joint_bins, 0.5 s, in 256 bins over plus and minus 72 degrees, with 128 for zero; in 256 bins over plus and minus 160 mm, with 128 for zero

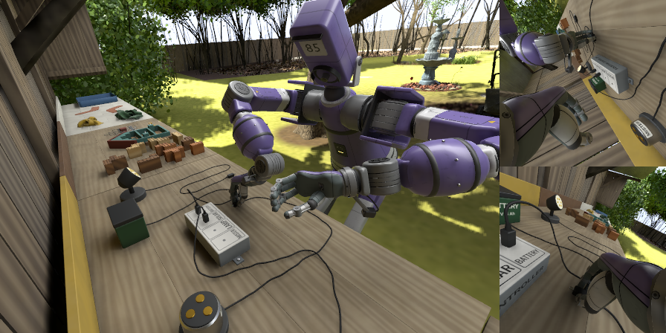R joints 139 7 -126 98 -90 98 -1, 502 -96 15, 19 -11 -98, -1 -99 11, 9, tips 16 37 122, 21 62 124, 4 62 125, -13 60 122. L joints 145 80 -121 124 -21 -6 25, 577 215 196, 99 -1 -17, 1 100 1, 23, tips 15 -28 124, 21 -66 125, 4 -66 125, -12 -67 122. Torso joints 316. Base. Camera 871 519 513, -52 -73 -45, -79 60 -7

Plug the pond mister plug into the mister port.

131 130 130 130 130 129 127 0 128 128 128 128 127 128 128 128 128 128 128 128 128 128 128 128 128 128 128 61 128 128 128 128 128 128 128 128 128 128 128 128 128 128 128 128
